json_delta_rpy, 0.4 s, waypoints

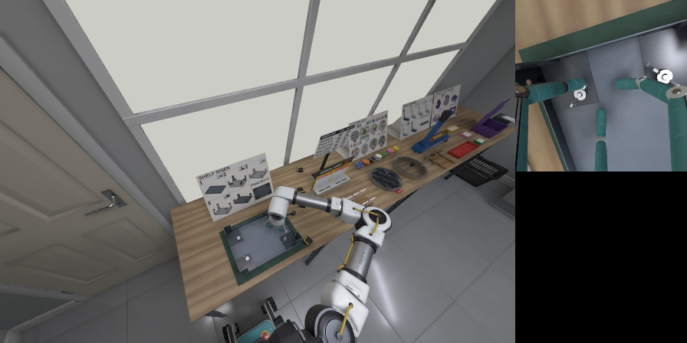R 490 -322 24, 13 -14 -98, -70 69 -19, 47, tips 0 -32 200, 25 14 200, -25 14 200. Base. Camera 164 -44 966, 59 -29 -75, -44 -90 0

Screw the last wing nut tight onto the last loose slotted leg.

{"arm": {"position": {"x": 1.7, "y": -0.8, "z": 18.7}, "rotation": {"roll": 0.3, "pitch": -0.1, "yaw": -0.2}, "grip": 0.21, "thumb": {"thumb_x": 0.0, "thumb_y": 0.0, "thumb_z": -1.0}, "index": {"index_x": -6.4, "index_y": -4.4, "index_z": 0.0}, "middle": {"middle_x": 7.1, "middle_y": -4.2, "middle_z": 0.0}}, "base": {"forward": 0.1, "left": 0.4, "turn_left": 0.0}}
